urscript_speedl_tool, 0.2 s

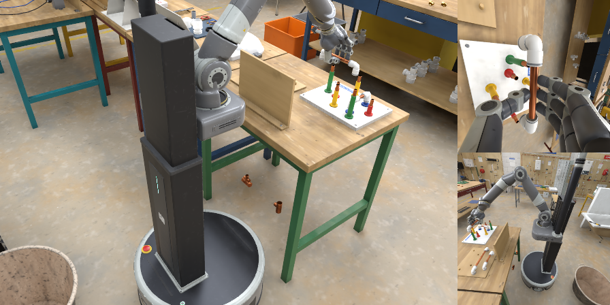R 500 713 1607, 48 80 35, 65 -60 47, 9, tips 0 -18 175, 30 14 178, 0 14 178, -30 15 178. Base. Camera 936, 1 62 79, 100 -2 0

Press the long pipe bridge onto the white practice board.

speedl(in_tool([-0.229, 0.027, 0.038, 0.00, 0.00, 0.00]), a=5)
rq_move(255)
set_thumb([0.000, 0.000, 0.000])
set_index([0.000, 0.000, 0.000])
set_middle([0.000, 0.000, 0.000])
set_ring([0.000, 0.000, 0.000])
set_base([0.000, 0.000, 0.00])
